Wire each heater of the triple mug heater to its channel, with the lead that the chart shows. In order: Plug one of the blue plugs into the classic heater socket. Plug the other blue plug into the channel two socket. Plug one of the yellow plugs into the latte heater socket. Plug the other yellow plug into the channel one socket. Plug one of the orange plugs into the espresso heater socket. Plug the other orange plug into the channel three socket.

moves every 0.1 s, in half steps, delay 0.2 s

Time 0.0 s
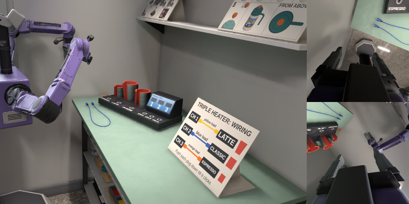C519 R407571624479539590409459496094e400604513 L364601727500600500557501418094e285548696

hold
R492482512503500517500
R483456532506500545500
R475432550510500573500
R474418561512500589500
R482414564510500597500
R489414563509500601500
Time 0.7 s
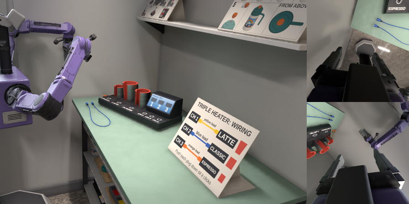C519 R405565628471531591420441495094e401601515 L364601727500600500557501418094e286548696

R498416561506500602500
R508420563506500602500
R517424563504500601500
R525430564502500602497
R535436562499500603500
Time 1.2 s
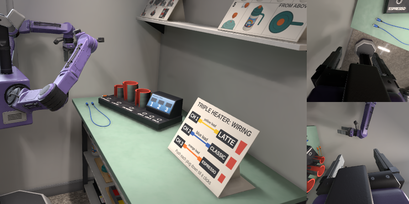C519 R404549640460504591471405491094e405593521 L364601727500600500557501418094e286548696

R543442564497500602496
R551450565497500602500
R558458566497498602496
R561468568495498601500
R568476568494498603494
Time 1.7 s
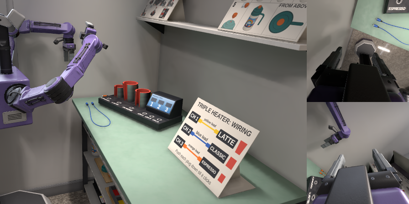C519 R410538652465480591535406493083e408588529 L364601727500600500557501418094e286548696

R569486569493500602500
R574496569493500602494
R576508570491500601500
R576520570491500601494
R575532572489500601500
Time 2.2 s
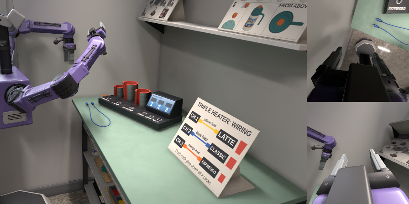C519 R423534664482466592585447497071e412585538 L364601727500600500557501418094e286548696

R572544573489500601493
R572554573489502601500
R569564571489502601493
R564576571487504600500
R558586571487504600494
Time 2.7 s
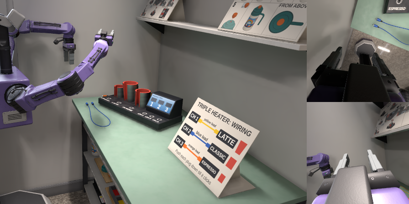C519 R436541678504468595600509499051e416585547 L364601727500600500557501418094e286548696

R550596569485504599500e524534557
R543604568485506601494e522536558
R536614565485506601500e518532557
R526620563483508600495e513526557
R517628559482510597500
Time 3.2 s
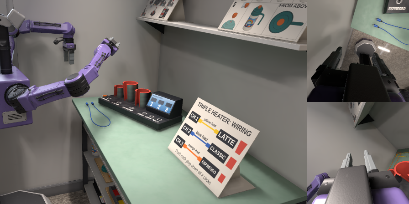C519 R447557691522485596574567493039e420589558 L364601727500600500557501418094e286548696

R506632558480510596497
R495640553479512598500
R486644551477512597500
R473646545475514597500
R461648542474516596500
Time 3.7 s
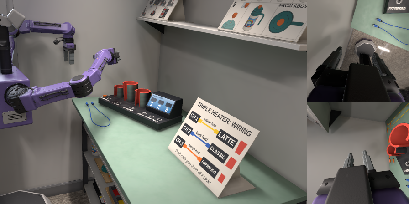C519 R449582702528514595519596480031e422594568 L364601727500600500557501418094e286548696

R448648536470516594500
R437648533468516593500
R426646527466518592500
R415644522464518593500
R405642516462518593500
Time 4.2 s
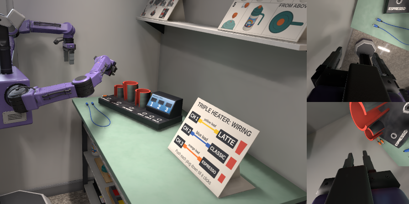C519 R441609710519545587459584465031e422597578 L364601727500600500557501418094e286548696

R394638511459518589500
R389632506458518586500
R386622505459518580500
R393612504461516570500
R403602504467512557500
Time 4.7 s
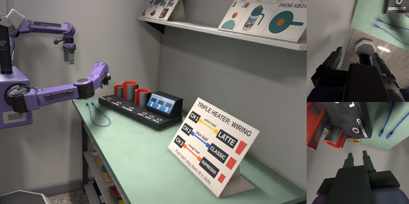C519 R423635713494569572417537457031e421603589 L364601727500600500557501418094e286548696

R430580503475508539500
R457550502485504524500
hold
hold
hold
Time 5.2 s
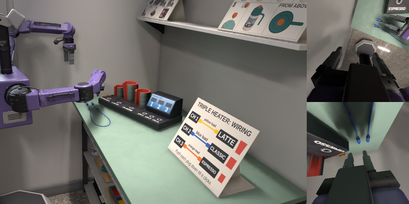C519 R409651713475577559408501460031e418610597 L364601727500600500557501418094e286548696

hold
hold
R494526508
R490550517500498500500
R484574526
R485580528503498499500
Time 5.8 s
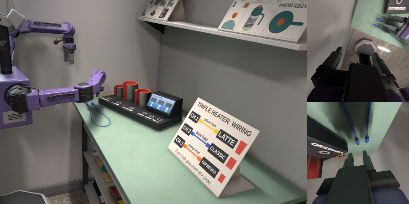C519 R408653714474577559408500460031e418610597 L364601727500600500557501418094e286548696

R484570526
R489556519
R492540512
R497530507500500500500
R498520504
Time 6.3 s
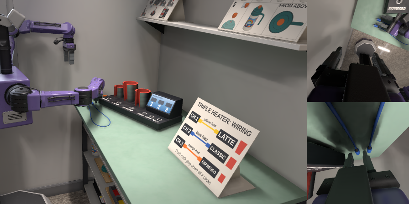C519 R405666718474576559409500459031e416617602 L364601727500600500557501418094e286548696

R499510502500500500469
hold
hold
hold
hold
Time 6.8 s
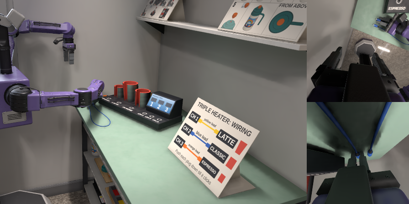C519 R404669719474576559409500459013e415619603 L363601727500600500557501418094e286548696

hold
R504480502500496496500
R507450499503494488500
R518414495505484474500
R528386487509476456500
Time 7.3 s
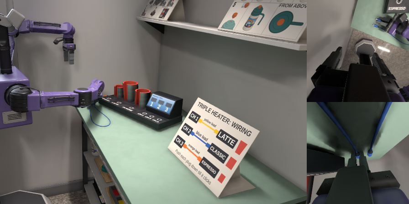C519 R405668719474576559409501458013e415619603 L363601727500600500557501418094e285548696

R545374474512466441500
R562374467511458428500
R578386459509454423500
R590400453506452419500
R595416447503452418500
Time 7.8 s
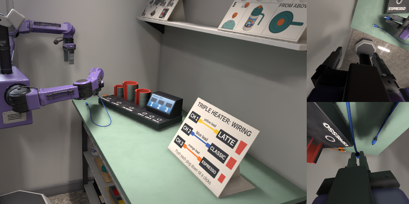C519 R412648716488579560423531444013e417607599 L363601727500600500557500418094e286548696

R600428445496452417500
R604440442492452417500
R606448441487452417500
R607456439485452418500
R610464438480452418500
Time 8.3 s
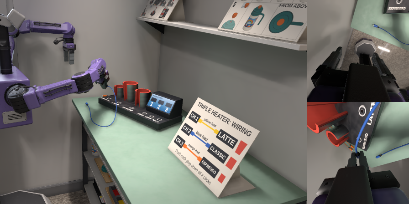C519 R430633706511579561469561427013e418595590 L364601727500600500557500418094e286548696

R613470435476452418500
R617478433471454419500
R620488430469456420500
R623504429466458421500
R620530430463460423500
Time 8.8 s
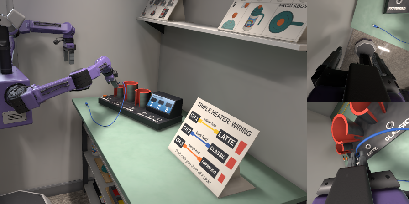C519 R451627694533575557525551418013e419588581 L364601727500600500557500418094e286548696

R612556435460462429500
R589580446464468439500
R564592461470476451500e512530488
R537590477479484468500
R519580487
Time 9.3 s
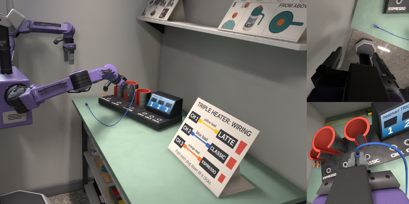C519 R471634682553567552561512422014e420588574 L364601727500600500557501418094e285548696

R507556494
R502532496
hold
hold
hold
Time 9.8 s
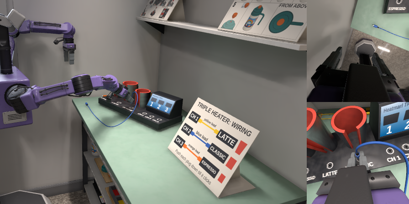C519 R475647680557565550566500425014e421593573 L364601727500600500557501418094e286548696

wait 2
R499508502
R501518503
R501524503
R501526503
R499524502
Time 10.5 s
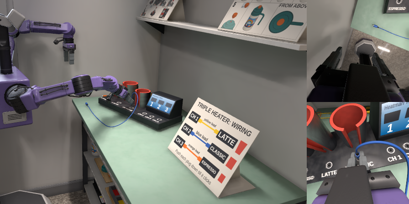C519 R475648680557565550566500424014e422594574 L364601727500600500557501418094e286548696

R498522499
R498524499
R500526500
R500530500
R500534500
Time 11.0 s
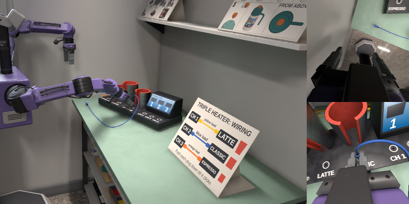C519 R475652680558565550566500425014e422596574 L364601727500600500557501418094e286548696

R500534500
R500534500
R500534500498500504500
hold
hold
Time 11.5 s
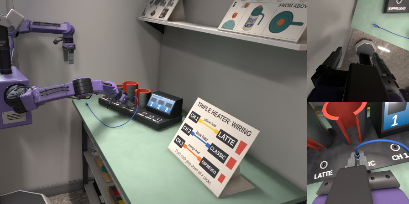C519 R475655680559563551566500425014e422597575 L363601727500600500557500418094e286548696

hold
hold
R500510500
R500498500
R500496500
hold
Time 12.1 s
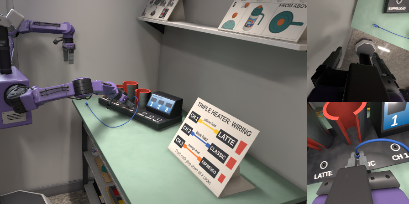C519 R475655680559563551566500424014e422597574 L363601727500600500557500418094e286548696

hold
hold
hold
R498496499500500500516
hold
R498496499
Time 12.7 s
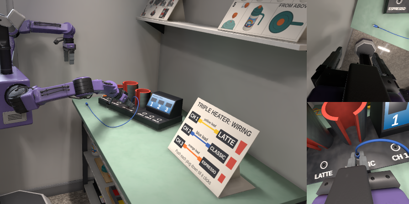C519 R475655680557565550566500424014e422597575 L364601727500600500557501418094e286548696

hold
R499496497
R488478488
R472454479
R451432477e492464461
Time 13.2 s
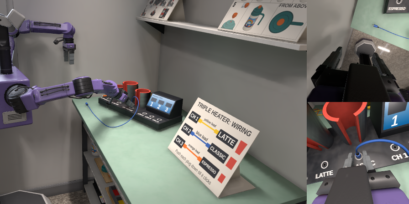C519 R475654680557565550566500424030e422596575 L364601727500600500557501418094e286548696

R431424483503502503500
R409432502513508519500
R391450521525518536500
R385470535536526556500
R389486541542532568500
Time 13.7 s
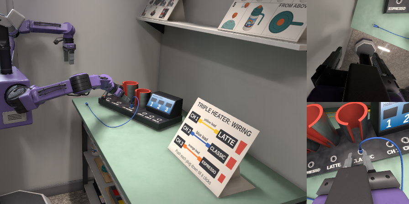C519 R466644677557565551565503424030e421590569 L364601727500600500557501418094e286548696

R397496543543536575500
R404504542542540581500
R408506541539540582500
R413508541534540584500
R415510540530540584500e512546517
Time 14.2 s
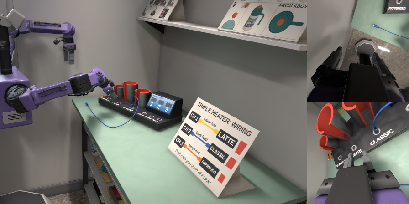C519 R446640684540571558539544419030e421592569 L364601727500600500557501418094e286548696

R418510539525542584500
R418512539522542587500
R420512540517542587500
R420512540513542587500
R420514540510542588500
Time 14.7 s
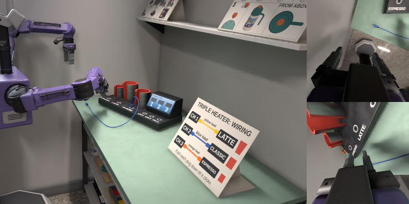C519 R430642692517575564486567427030e423599572 L364601727500600500557501418094e286548696

R417516541506542588500
R415518540501542589500
R411522545495540588500
R410526547491540586500
R414536548490536579500
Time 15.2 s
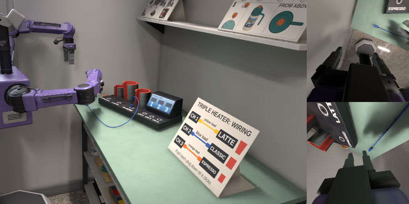C519 R415645699493573568434547442030e424607578 L364601727500600500557501418094e286548696

R424544546489530567500
R447536533492520547500
R469524519
hold
hold
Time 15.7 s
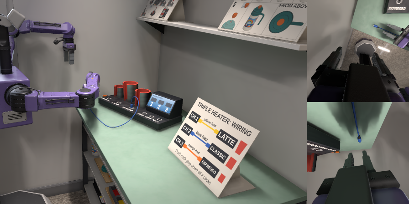C519 R400651708473569567409505458030e422616587 L364601727500600500557501418094e286548696

hold
hold
hold
R495524511500498500500
R491548520500496500500
R487570529
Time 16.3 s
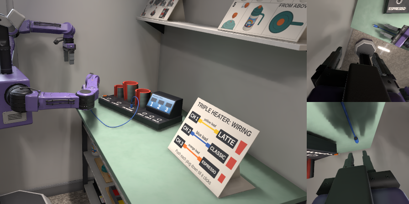C519 R398652709471568567408500460030e422617588 L364601727500600500557501418094e286548696

R486576531500496500500
R487566529
R490554522
R493538515
R496530509
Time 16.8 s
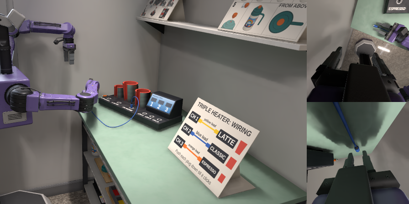C519 R396664714469568566409500458030e420623593 L364601727500600500557501418094e286548696

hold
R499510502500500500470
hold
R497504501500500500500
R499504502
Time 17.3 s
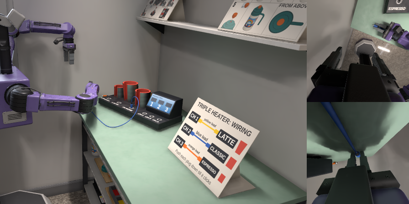C519 R395668715469568566409500458014e418625595 L363601727500600500557501418094e286548696

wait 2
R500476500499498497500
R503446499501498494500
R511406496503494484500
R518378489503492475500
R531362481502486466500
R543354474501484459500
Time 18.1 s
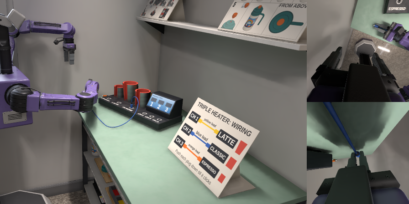C519 R396663715470569566410503457014e419622595 L364601727500600500557500418094e286548696

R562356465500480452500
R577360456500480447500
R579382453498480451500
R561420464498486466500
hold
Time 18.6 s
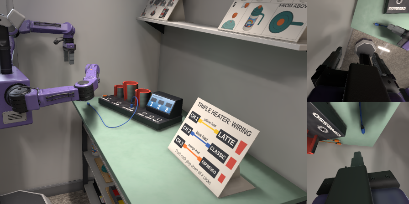C519 R404637711482574565419526448000e420605591 L364601727500600500557500418094e286548696

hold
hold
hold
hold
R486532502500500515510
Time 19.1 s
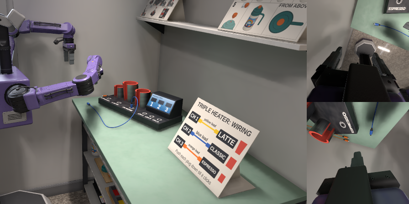C519 R412627706490577563427537443000e420598588 L364601727500600500557501418094e286548696

R472566507498500532530
R459604512495500553500
R453620516492500565500
R456618519491498562500
R460602519494498550500
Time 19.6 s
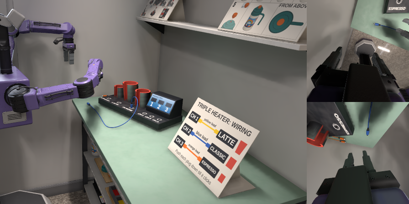C519 R409634707481575563423528443030e421603589 L363601727500600500557501418094e286548696

R473570516497498531500
R484540510499500517500
hold
hold
hold
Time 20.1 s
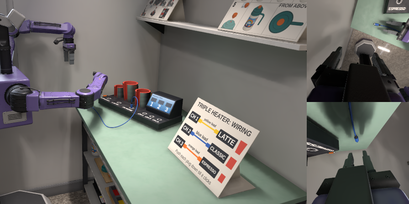C519 R402651710458568560419501442030e420618594 L364601727500600500557501418094e286548696

hold
hold
R494524508
R488548517
R482570525
R481576527
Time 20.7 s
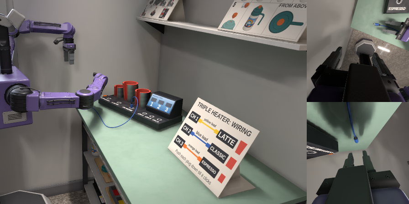C519 R402652710457568560419500442030e420619594 L364601727500600500557501418094e286548696

R482568525
R487554518
R490540513
R494528508
R496518505
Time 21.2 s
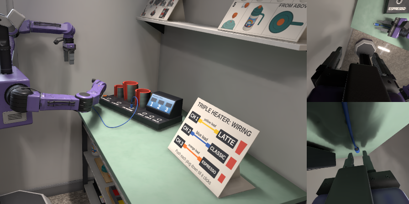C519 R399665715457568559419500442030e417625598 L364601727500600500557501418094e286548696

R499510502498502499470
hold
hold
R500504500500500500500
hold
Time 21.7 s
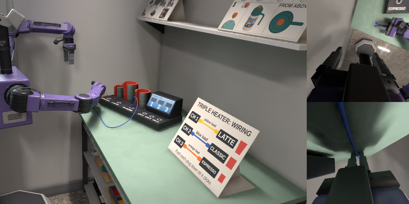C519 R398668716458568560418500442013e416626599 L363601727500600500557501418094e286548696

hold
hold
R502476501499498497500
R504446500501498494500
R511406496502496486500
R518380490505492476500
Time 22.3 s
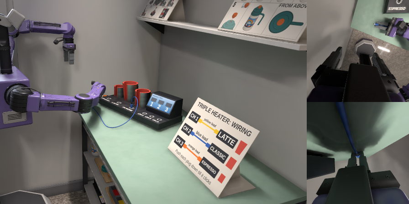C519 R398668716458568560419500442013e416626599 L364601727500600500557501418094e286548696

R528364482506490468500
R542356475506486459500
R558356465506484454500
R574360455506482450500
R589370444505480447500
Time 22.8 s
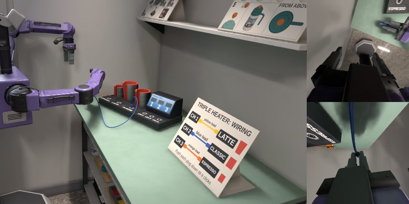C519 R403645713467573560423516438013e418613597 L364601727500600500557500418094e286548696

R602382437502478444500
R614396429500476443500
R623410424496476441500
R632422420494474440500
R638434416491474439500
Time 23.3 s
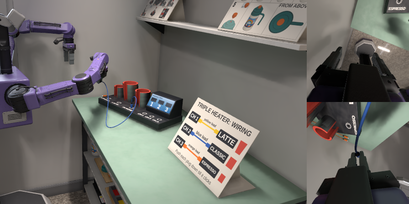C519 R421622703486580559443542429013e419597590 L364601727500600500557500418094e286548696

R642444411489472438500
R645454410487472437500
R646464408483472437500
R648472407480472438500
R649480406477472439500
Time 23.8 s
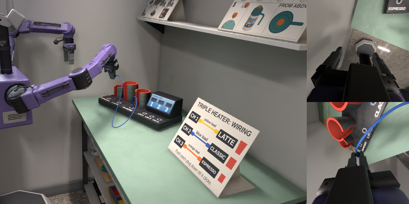C519 R446611687509584554476554420013e418588581 L364601727500600500557500418094e286548696

R650488404477472441500
R650500404474474442500
R649512406472474445500
R644528408471476449500
R640548410470476451500
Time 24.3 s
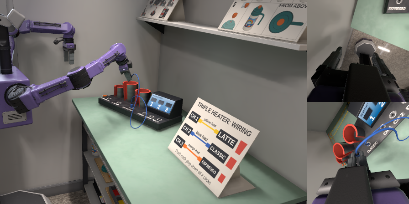C519 R474608670532583546511545411013e418585574 L364601727500600500557500418094e285548696

R629572416469478453500
R616594426469480457500
R595616438472482461500
R575628453472484465500
R551630466476486471500
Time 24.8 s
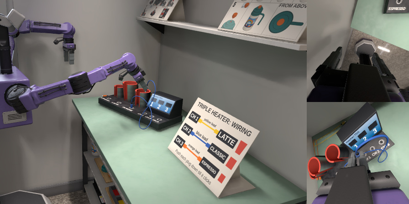C519 R499619654551578536535520408013e420589569 L364601727500600500557501418094e285548696

R532622477480490477500
R517606488
R507590494493496490500
R503562497
R501536498
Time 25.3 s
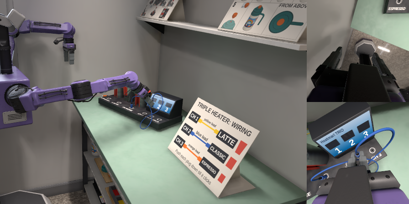C519 R507641648561574530543501410013e423598565 L364601727500600500557501418094e285548696

R500514500500500500500
R498504499
hold
hold
hold
R500508500
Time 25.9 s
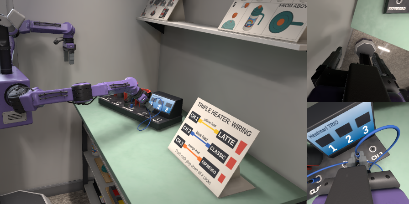C519 R508647648561573530544500410013e424601565 L364601727500600500557501418094e286548696

R499516502
R499524502
R499526502
R500524500
R500522500
R500522500
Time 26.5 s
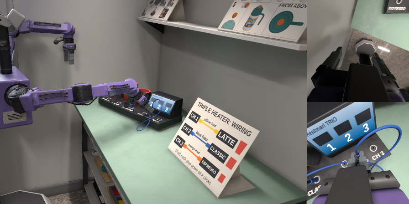C519 R507650648561573530544500410013e424601565 L364601727500600500557501418094e286548696

R500526500
R500528500
R500532500
R500532500
R500532500
